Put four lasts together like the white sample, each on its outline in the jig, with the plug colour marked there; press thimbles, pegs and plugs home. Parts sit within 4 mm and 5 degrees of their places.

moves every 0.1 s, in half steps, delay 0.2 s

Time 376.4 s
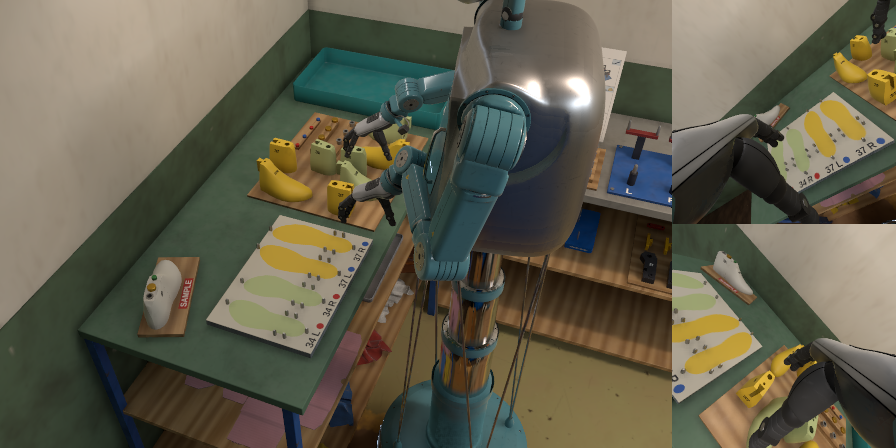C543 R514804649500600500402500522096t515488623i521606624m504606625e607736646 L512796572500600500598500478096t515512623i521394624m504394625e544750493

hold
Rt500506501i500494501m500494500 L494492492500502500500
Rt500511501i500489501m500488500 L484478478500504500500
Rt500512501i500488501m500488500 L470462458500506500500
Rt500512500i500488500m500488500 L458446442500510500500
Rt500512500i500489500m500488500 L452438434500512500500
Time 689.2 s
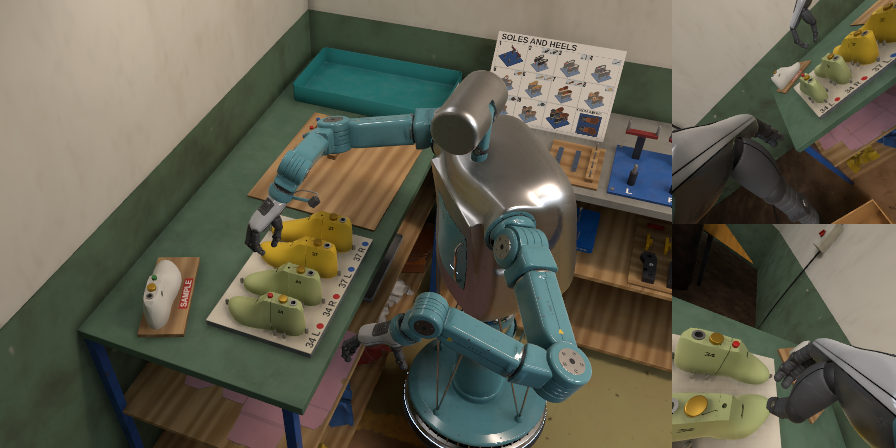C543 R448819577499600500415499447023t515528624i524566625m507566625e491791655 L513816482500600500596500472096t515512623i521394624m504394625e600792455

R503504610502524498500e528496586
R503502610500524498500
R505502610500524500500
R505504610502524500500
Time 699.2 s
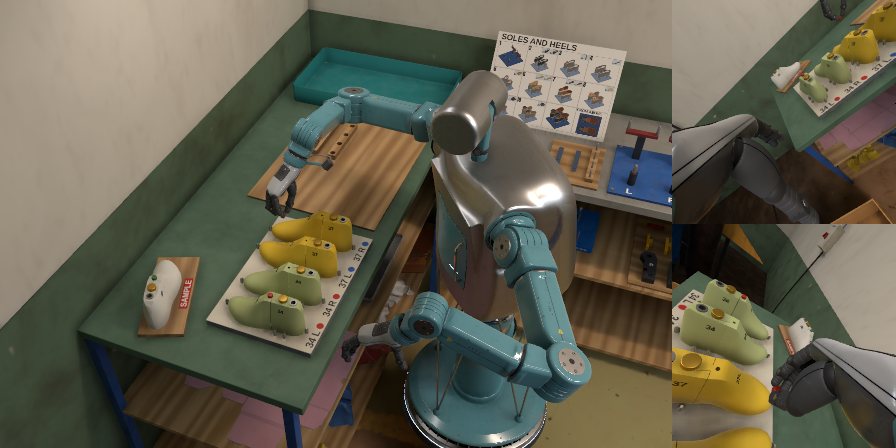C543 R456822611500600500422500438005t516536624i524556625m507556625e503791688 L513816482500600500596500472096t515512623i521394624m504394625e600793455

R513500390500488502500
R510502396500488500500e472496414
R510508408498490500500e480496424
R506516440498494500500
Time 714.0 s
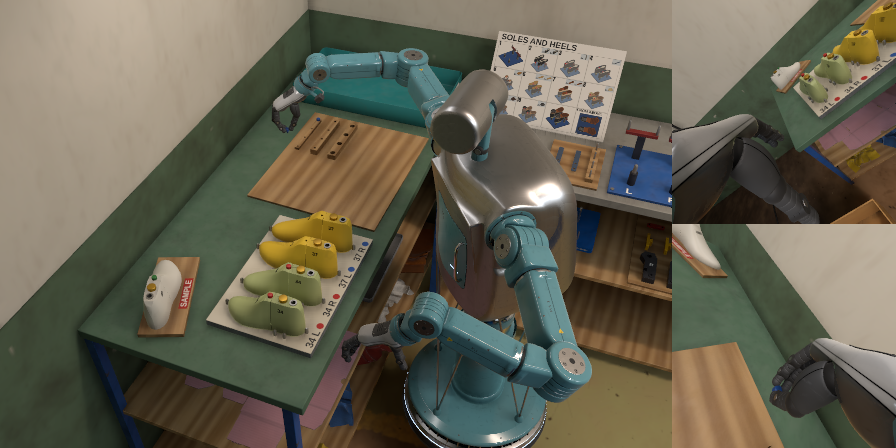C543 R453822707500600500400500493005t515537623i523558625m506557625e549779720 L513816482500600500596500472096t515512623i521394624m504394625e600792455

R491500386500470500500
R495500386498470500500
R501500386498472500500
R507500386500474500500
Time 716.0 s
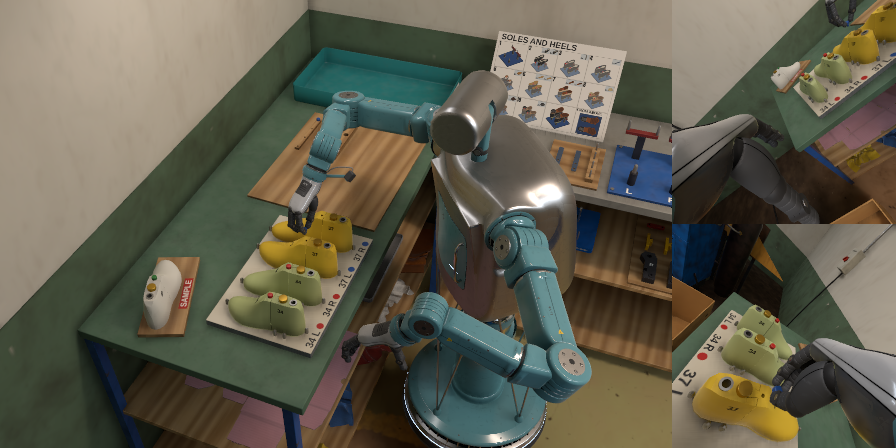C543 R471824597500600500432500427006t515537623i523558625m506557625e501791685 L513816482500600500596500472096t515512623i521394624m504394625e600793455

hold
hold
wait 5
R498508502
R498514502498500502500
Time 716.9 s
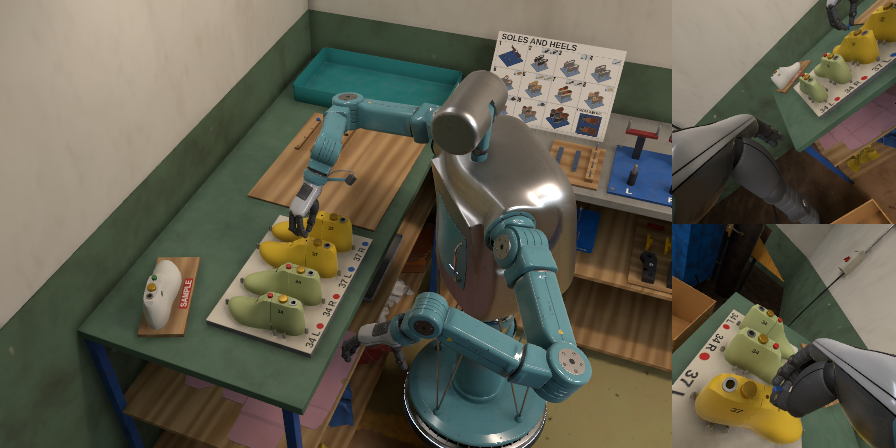C543 R471826596500600500432500426006t515537623i523558625m506557625e501792684 L513816482500600500596500472096t515512623i521394624m504394625e600793455

R498516502
R500514502
R500514502
R500514500500502500500
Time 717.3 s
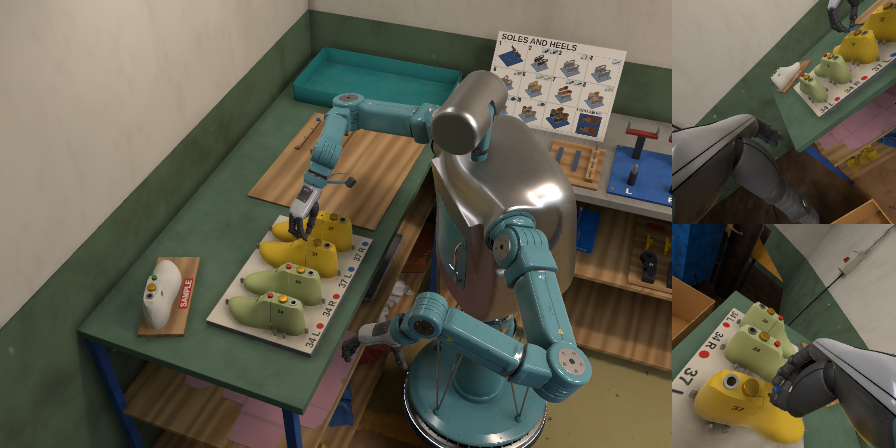C543 R471829596499600499432499426006t515537623i523558625m506557625e502793685 L513816482500600500596500472096t515512623i521394624m504394625e600793455

R500510500500510500500
R500506500500520500500
R500504500500524500500
R500504500500524502500
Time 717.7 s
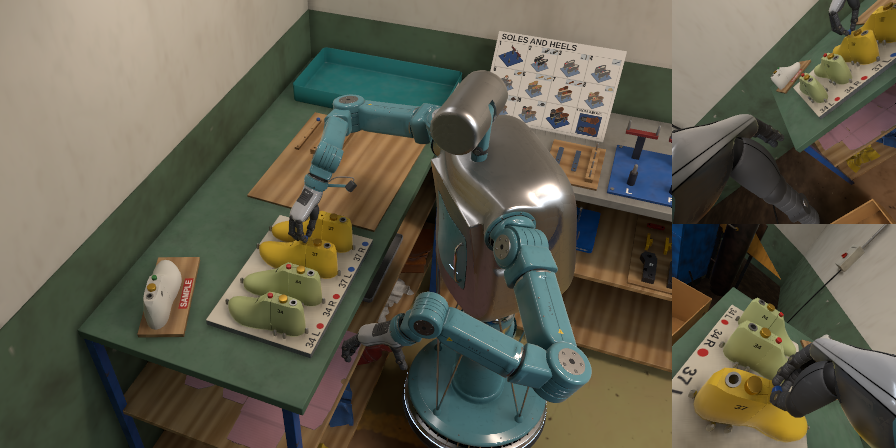C543 R471831596499600499429498430006t515537623i523558625m506557625e502794685 L513816482500600500596500472096t515512623i521394624m504394625e600793455

R500502500500526502500
R500502500500524500500
R500500500500514500500
R500500500
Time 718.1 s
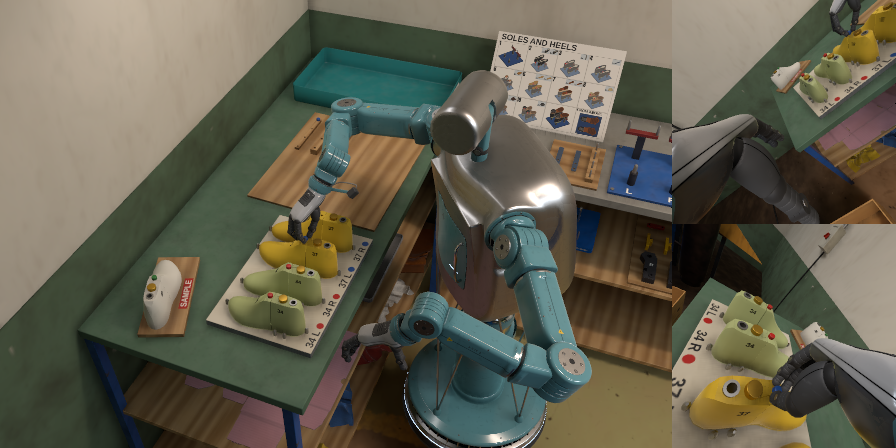C543 R471832596498600499418498442006t515537623i523558625m506557625e501795683 L513816482500600500596500472096t515512623i521394624m504394625e600793455

hold
hold
Rt500504499i500498499m500498499
Rt500501500i500500501m500499500
Rt500499500i500501500m500501500
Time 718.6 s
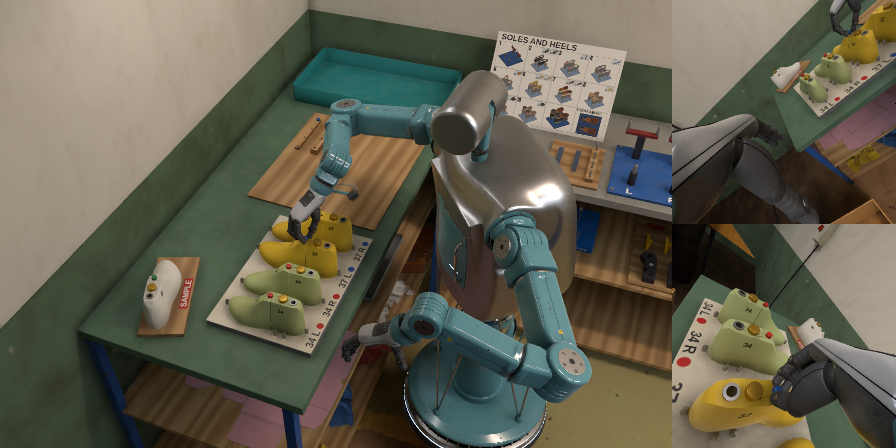C543 R471832596498600499415498448006t515536624i523557625m506557625e500796682 L513816482500600500596500472096t515512623i521394624m504394625e600793455

Rt500498500i500502500m500502500
Rt500498500i500503500m500502500
Rt500497500i500503500m500503500
Rt500497500i500503500m500504500
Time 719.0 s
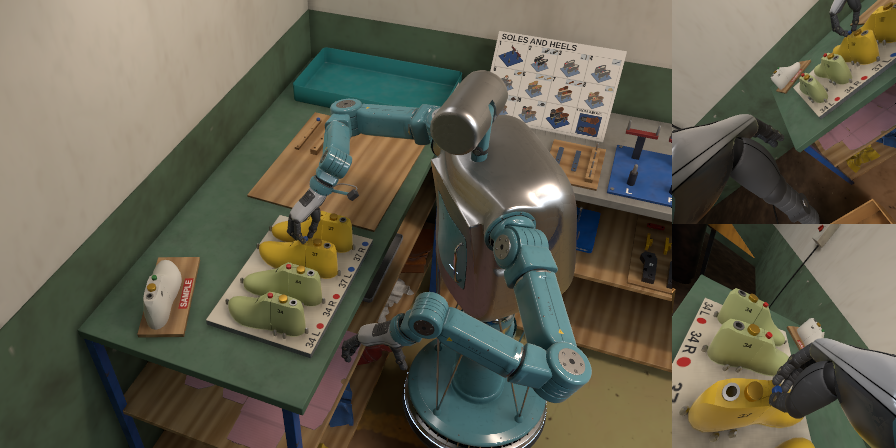C543 R471832596498600499415498448009t515535624i523559625m506558625e500796682 L513816482500600500596500472096t515512623i521394624m504394625e600793455

Rt500497500i500503500m500504500
hold
Rt500498500
R500490500500496500500m500501500
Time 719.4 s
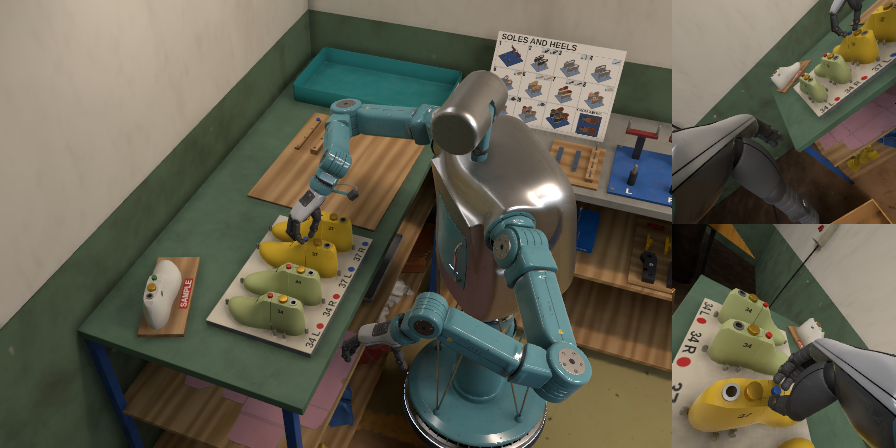C543 R471832596498600499415498448016t515531624i523562625m506563625e500796682 L513816482500600500596500472096t515512623i521394624m504394625e600793455

R500472500502486500500
R496468496502478498500
R490482490500476498500
R486494488500478498500
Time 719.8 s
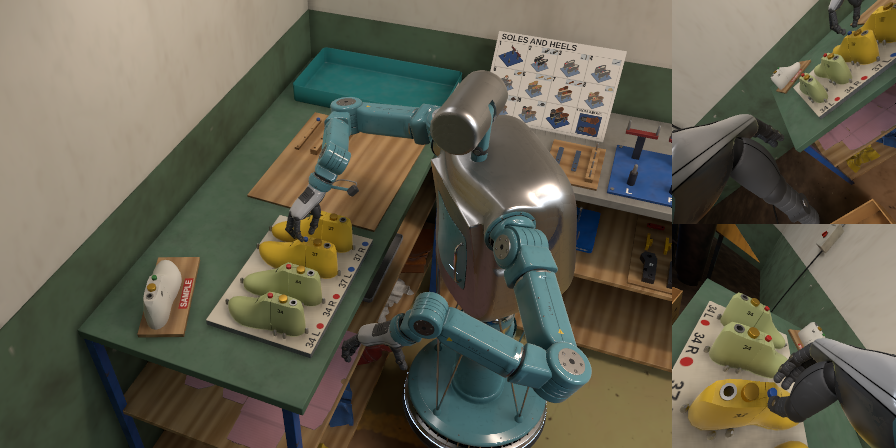C543 R471828596498600500419498442019t514530624i523564625m506564625e500794682 L513816482500600500596500472096t515512623i521394624m504394625e600793455

R486498486502478498500
R488498488502482498500
R490502492500488500500
R494506496500494500500
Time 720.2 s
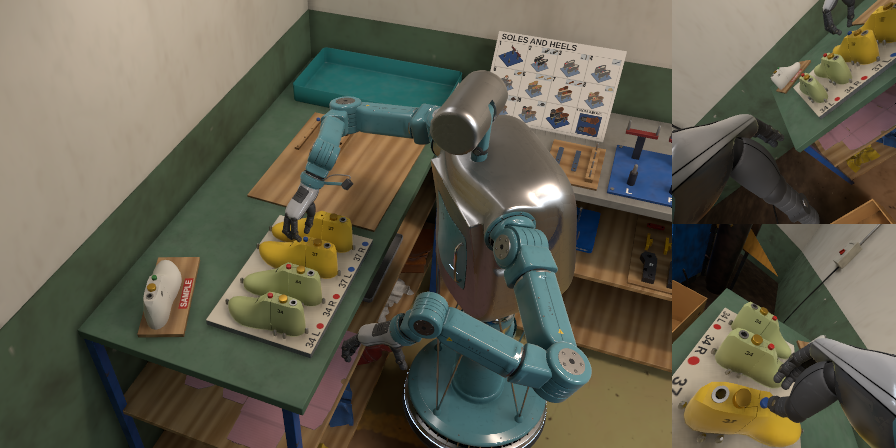C543 R468826593500600500429500429019t514530624i523564625m506564625e500793681 L513816482500600500596500472096t515512623i521394624m504394625e600793455

R498512498
R500516500
R500516500
R500514500
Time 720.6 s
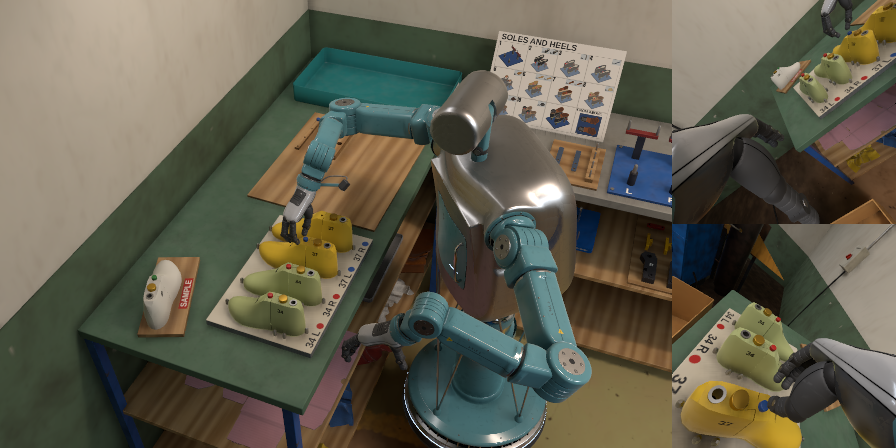C543 R467828593500600501432501427019t514530624i523564625m506564625e499794680 L513816482500600500596500472096t515512623i521394624m504394625e600793455

R500512500
R500516502t501500501
R500520502
R500526502
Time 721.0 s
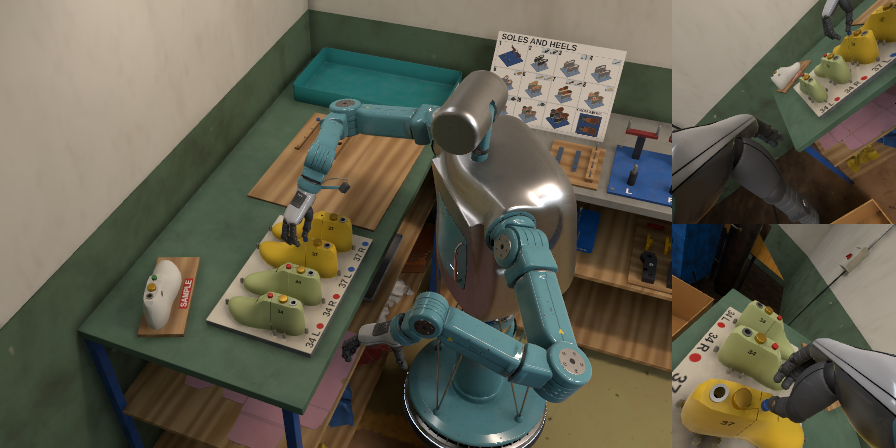C543 R467830593500600500432500427019t514529624i523564625m506564625e499795680 L513816482500600500596500472096t515512623i521394624m504394625e600793455

R498530502e504506506
R498532502
hold
hold
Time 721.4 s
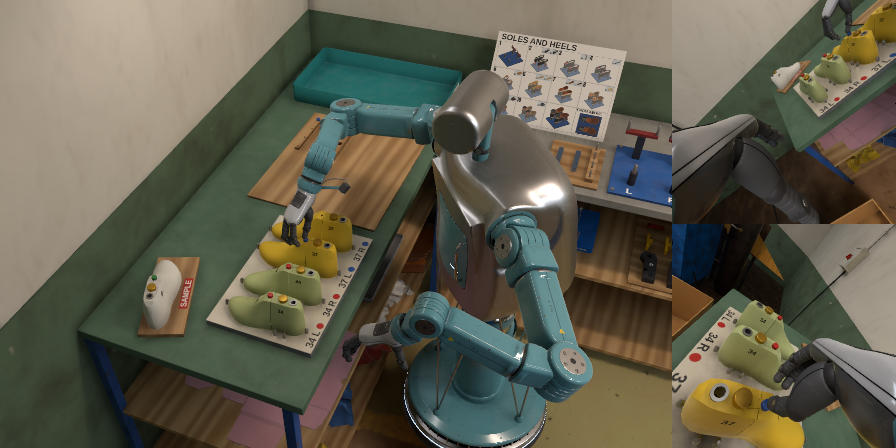C543 R467830593500600500432500427019t515530624i523564625m506564625e499794681 L514816482500600500596500472096t515512623i521394624m504394625e600793455

R500510502
R500484506t501498501i500502500m500502500
R498454516498504502500
R500430536498510502500t500498500m500501500
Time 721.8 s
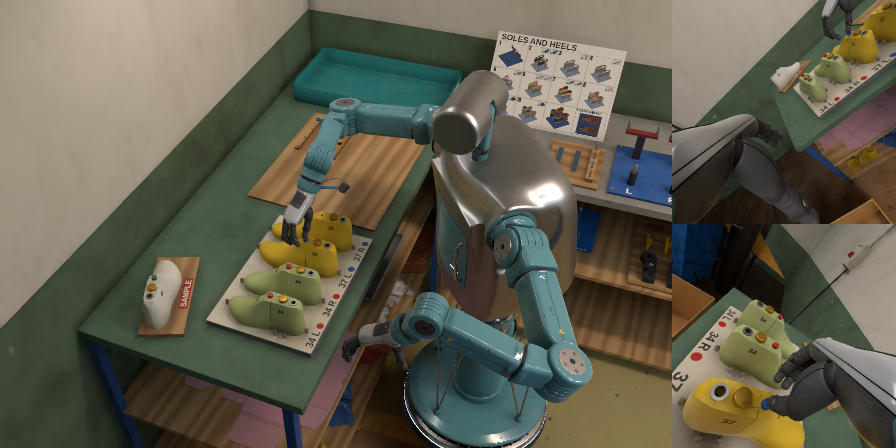C543 R467830593501600501432502427019t515530624i523564625m506564625e499794680 L513816482500600500596500472096t515512623i521394624m504394625e600793455

R498450570500518502500
R496482598500526500500
R495500612500530500500
R495502614500530500500
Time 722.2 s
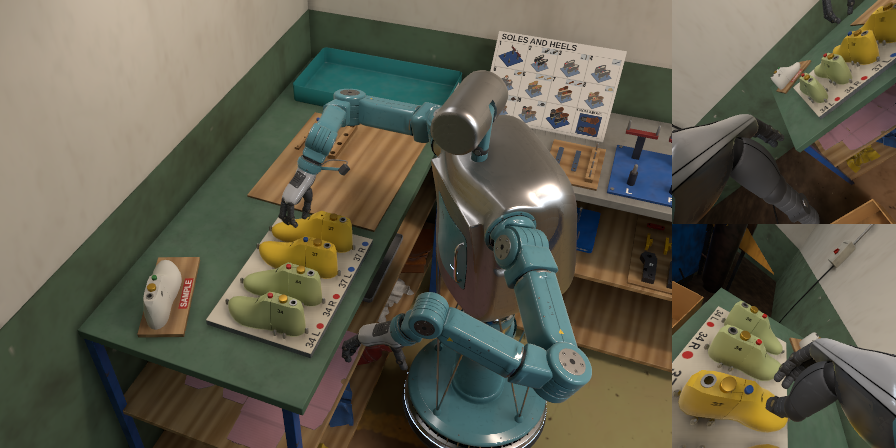C543 R466819604500600501425500433023t516528625i523566625m506566625e502789686 L513816482500600500596500472096t515512623i521394624m504394625e600792455

R495502614500530500500e570482572
R495502614500530498500
R495502614500530500500
R495502614502530500500
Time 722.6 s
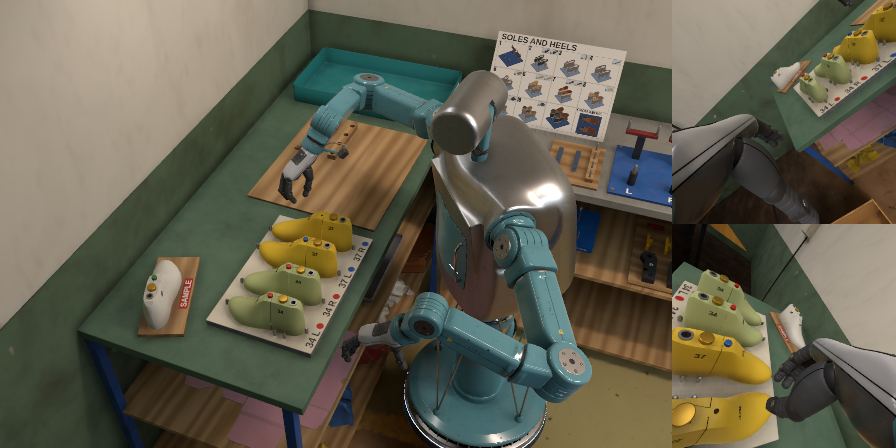C543 R466820625500600500414500449023t515527625i523566625m506566625e515787703 L513816482500600500596500472096t515512623i521394624m504394625e600793455

R497502614502530500500
R497504614500528500500
R499504614500526500500
R499502614500526500500
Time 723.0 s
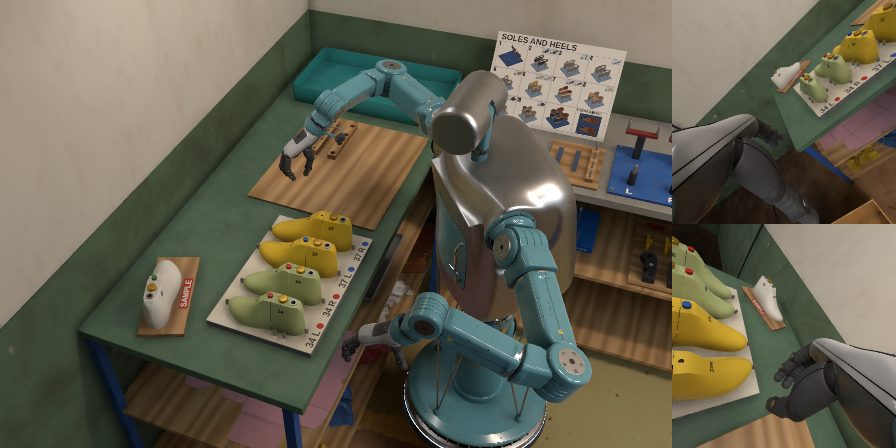C543 R465820649500600500405500470023t515527625i523566625m506566625e532784714 L513816482500600500596500472096t515512623i521394624m504394625e600793455

R501502614502524500500
R503502614502524498500
R503502614500524500500
R505502614500522500500e552490508
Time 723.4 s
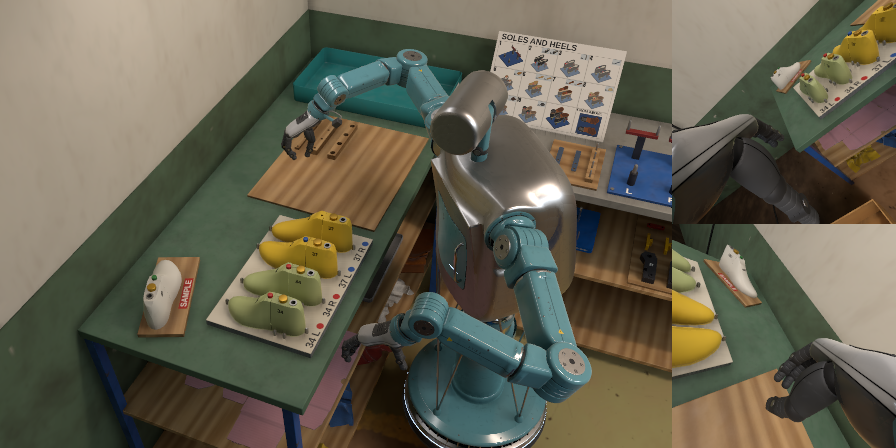C543 R465821677500600500400500490023t515527625i523566625m506566625e548779720 L513816482500600500596500472096t515512623i521394624m504394625e600793455

R507504614500520500500
R507502614502520500500
R509504614502518500500
R509502614500516500500
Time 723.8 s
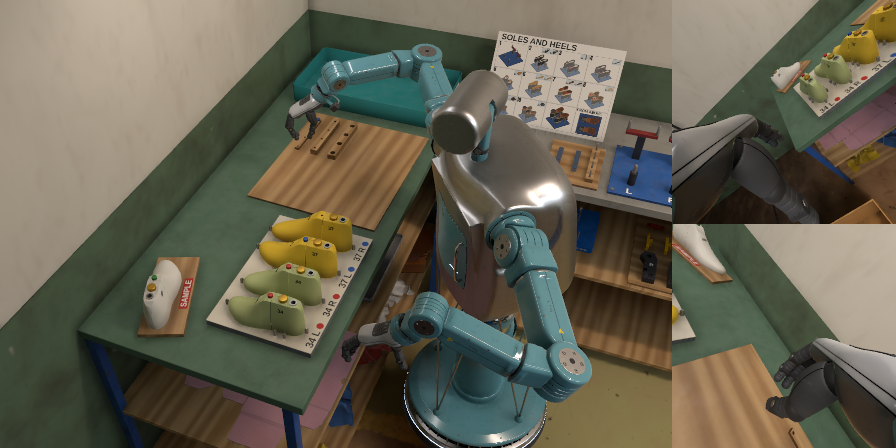C543 R466821701500600500400500506023t515527625i523566625m506566625e559776722 L513816482500600500596500472096t515512623i521394624m504394625e600792455

R509502614500516500500
R511502614502516500500
R513502612502514500500e506504500
R513502612502514500500e500510500
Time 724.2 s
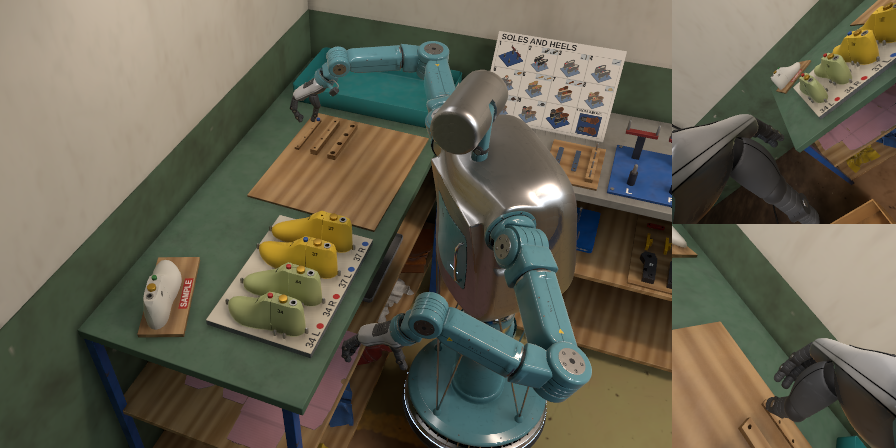C543 R468822722500600500401500517023t515527625i523566625m506566625e564774722 L513816482500600500596500472096t515512623i521394624m504394625e600792455

R513504612500514500500e490512500
R513506612500514500500
R513518610502512500500
R514534606502512500500
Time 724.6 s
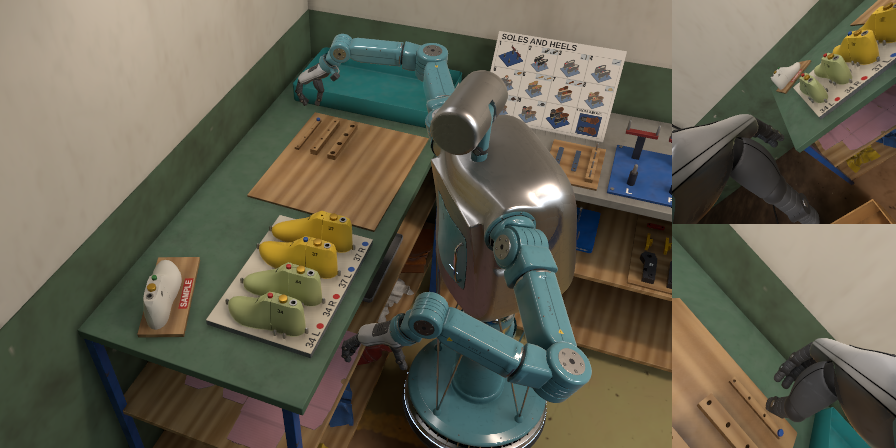C543 R471822750500600499404500528023t515527625i523566625m506566625e564776722 L513816482500600500596500472096t515512623i521394624m504394625e600793455

R510560590502512500500
R508580570502510500500
R504590546
R502588526
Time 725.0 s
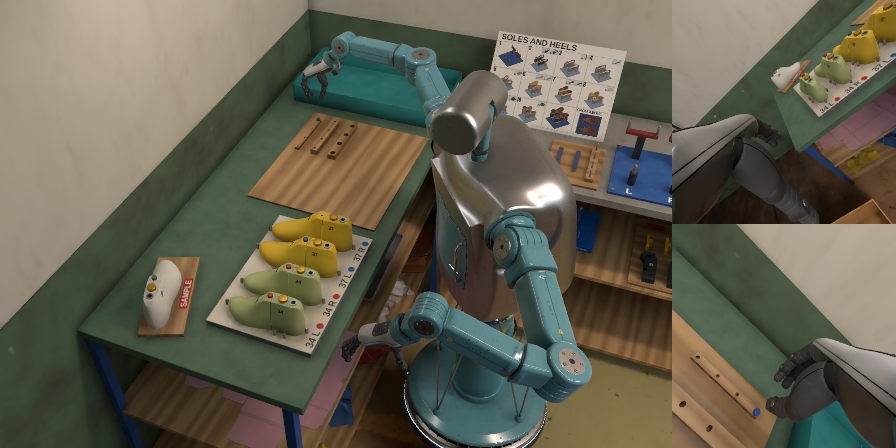C543 R474832770500600500407501536023t515527625i523566625m506566625e556779722 L513816482500600500596500472096t515512623i521394624m504394625e600793455

R502570512502502500500
R502548506
R500524502
R500508500
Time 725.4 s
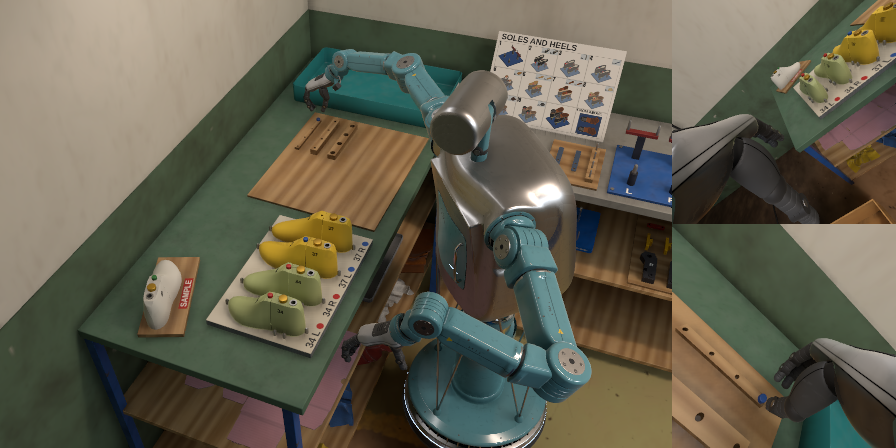C543 R475847775500600500407500538023t515527625i523566625m506566625e548783720 L513816482500600500596500472096t515512623i521394624m504394625e600793455

hold
hold
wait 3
R500518498
R500536496498500502500
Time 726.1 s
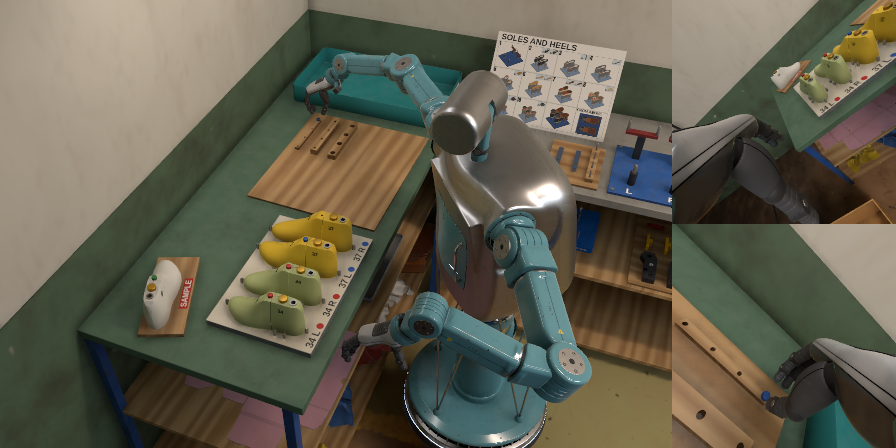C543 R475850776500600501408500538023t515527625i523566625m506566625e547784720 L513816482500600500596500472096t515512623i521394624m504394625e600793455

R500538498
R500528500
R500514500
hold
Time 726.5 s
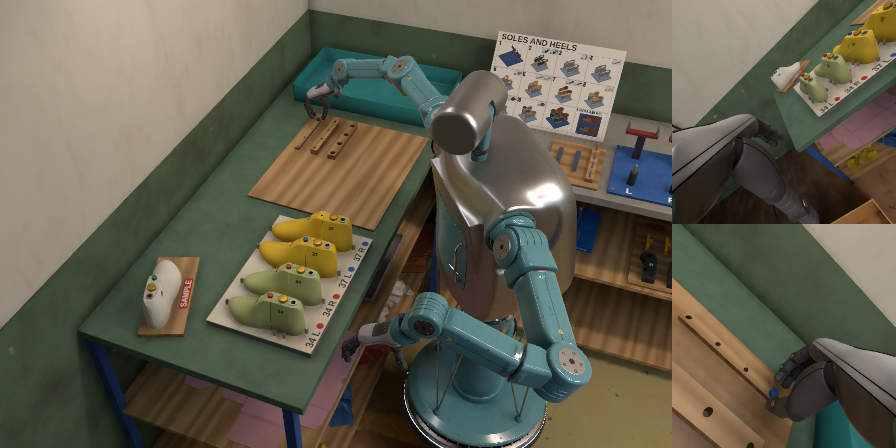C543 R475855775500600500408500538023t515527625i523566625m506566625e545785719 L513816482500600500596500472096t515512623i521394624m504394625e600793455

hold
R500500500t500504500i500497500m500498500
Rt500507500i500495500m500495500
Ri500495500
Rt500506500i500495500m500495500
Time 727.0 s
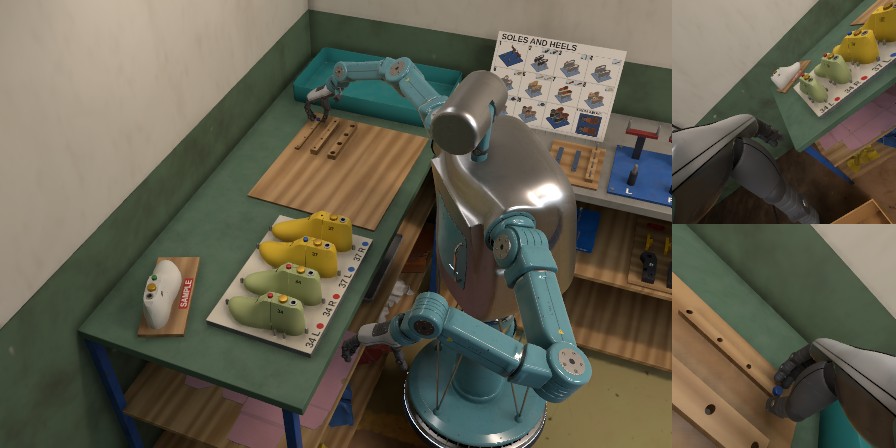C543 R475857775500600500408500538022t515528625i523565625m506565625e544786719 L513816482500600500596500472096t515512623i521394624m504394625e600793455

Rt500506500i500495500m500495500
Rt500506500i500498500m500495500
Rt500503499m500499500
Rt500506497i500497498m500498498
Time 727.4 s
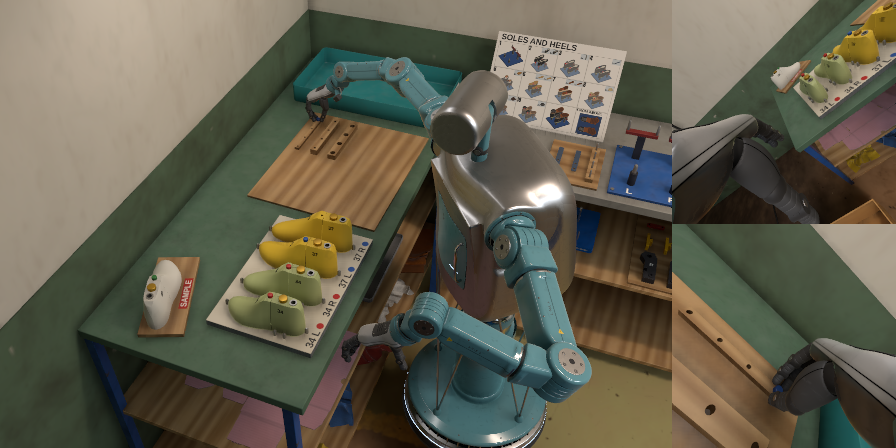C543 R475857775500600500408500538009t516535625i524559626m506560625e544786719 L513816482500600500596500472096t515512623i521394624m504394625e600793455

Rt500507497m500497498
Rt500508497i500496499m500495498
Rt500509497
Rt501510497i499496499m499494498
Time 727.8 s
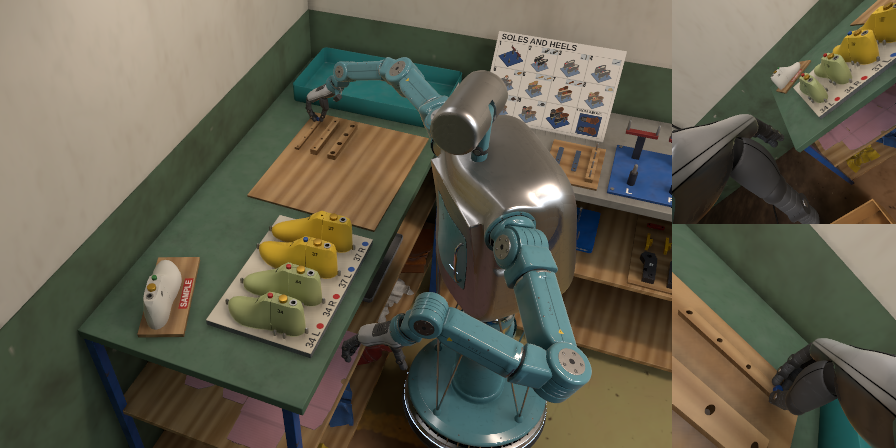C543 R475857775500600500408500538007t516537624i524558625m507559625e544786719 L513816482500600500596500472096t515512623i521394624m504394625e600793455

Rt501510497i499495499
R500500500
R500480500
R500454498
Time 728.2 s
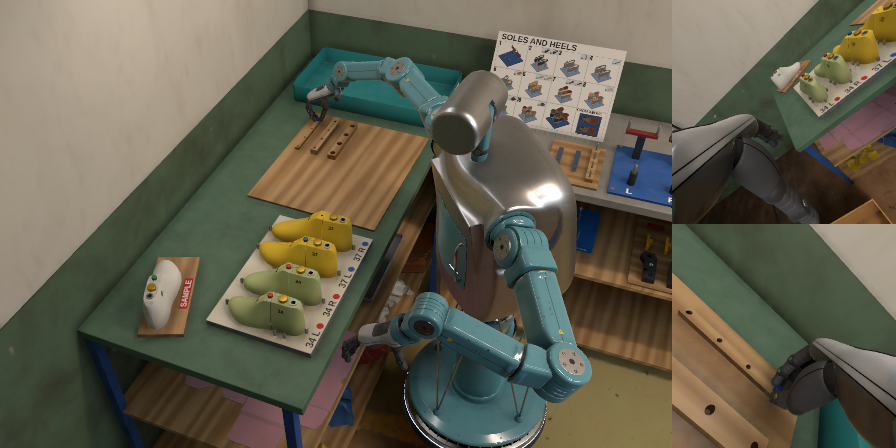C543 R475857775499600500408500538005t516537624i524557625m506559625e544786719 L513816482500600500596500472096t515512623i521394624m504394625e600793455

R500422498
R500400498
R496392490500496500500
R494394476500492500500
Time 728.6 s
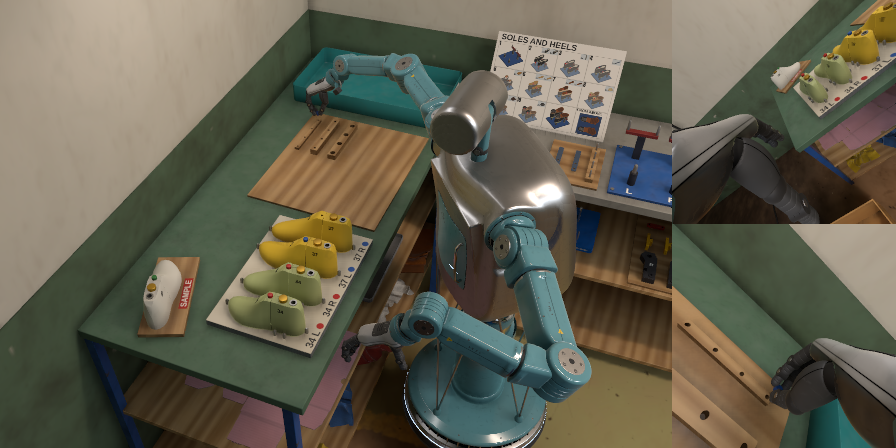C543 R475848775500600500408500538004t516538624i524556625m506559625e549783720 L513816482500600500596500472096t515512623i521394624m504394625e600793455

R486414448500484500500
R478438420500476500500e522496506
R472466400500468500500
R470488394500466500500
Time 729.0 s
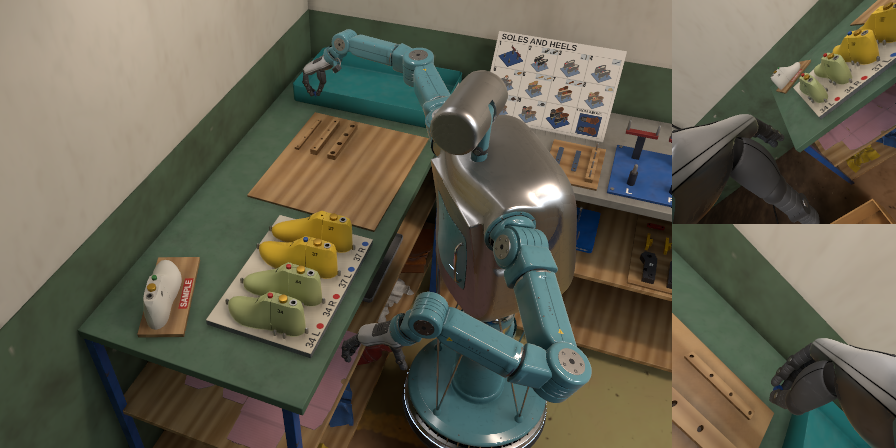C543 R473827769499600500405499532004t516538624i524556625m506558625e555779721 L513816482500600500596500472096t515512623i521394624m504394625e600793455

R471500390498464498500
R471502388498464500500
R473502386498466500500
R477502388498468500500m500494497
